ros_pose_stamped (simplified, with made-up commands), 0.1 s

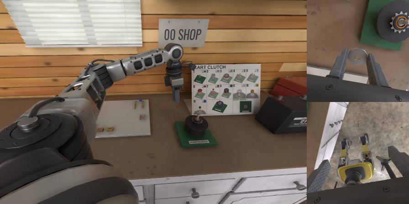R 325 -103 433, 0 0 -100, 0 -100 0, 110. L 486 363 163, 13 -10 -99, -59 -81 0, 35. Base. Head 50 33. Camera 97 68 448, 54 64 -54, 77 -64 0
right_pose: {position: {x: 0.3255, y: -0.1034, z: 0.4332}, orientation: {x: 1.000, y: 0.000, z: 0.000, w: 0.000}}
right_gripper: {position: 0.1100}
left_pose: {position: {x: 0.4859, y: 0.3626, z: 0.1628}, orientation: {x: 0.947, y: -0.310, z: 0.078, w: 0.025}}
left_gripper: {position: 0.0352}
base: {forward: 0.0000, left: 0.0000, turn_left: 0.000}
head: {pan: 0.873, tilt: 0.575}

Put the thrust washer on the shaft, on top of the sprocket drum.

right_pose: {position: {x: 0.3255, y: -0.1035, z: 0.4331}, orientation: {x: 1.000, y: 0.000, z: 0.000, w: 0.000}}
left_pose: {position: {x: 0.4937, y: 0.3132, z: 0.1679}, orientation: {x: 0.949, y: -0.310, z: 0.048, w: 0.018}}
left_gripper: {position: 0.0305}
base: {forward: -0.0003, left: -0.0001, turn_left: 0.000}
